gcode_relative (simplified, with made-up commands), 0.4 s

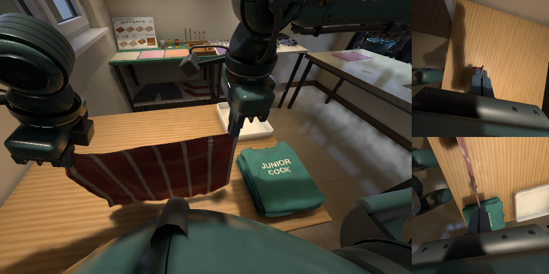R 324 -112 1100, 7 0 -100, 100 -1 7, 2. L 323 227 1076, 8 43 -90, 100 -3 7, 2. Base. Head -10 46. Camera 109 -14 1316, 68 -12 -72, -17 -99 0

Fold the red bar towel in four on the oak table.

T1 G91 G1 X0.0 Y0.0 Z0.0 A0.0 B0.0 C0.0 S0.6
T2 G91 G1 X0.0 Y0.0 Z0.0 A0.0 B0.0 C0.0 S0.9
